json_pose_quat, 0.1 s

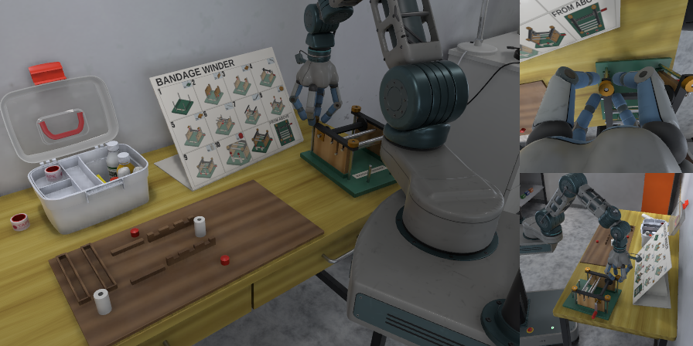R 474 -393 133, 0 0 -100, -98 -21 0, 37, tips 0 -28 158, 28 0 158, 0 28 157, -28 0 158. Base. Camera 32 637 624, 44 -73 -52, -86 -52 0
{"arm": {"position": [0.474, -0.393, 0.133], "rotation": [0.000, -0.777, 0.630, -0.001], "gripper": 0.037, "thumb": [0.000, -0.028, 0.158], "index": [0.028, 0.000, 0.158], "middle": [0.000, 0.028, 0.157], "ring": [-0.028, 0.000, 0.158]}, "base": [0.000, 0.000, 0.000]}

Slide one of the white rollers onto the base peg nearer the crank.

{"arm": {"position": [0.474, -0.393, 0.143], "thumb": [0.000, -0.027, 0.157], "index": [0.026, 0.000, 0.157], "ring": [-0.026, 0.000, 0.157]}}
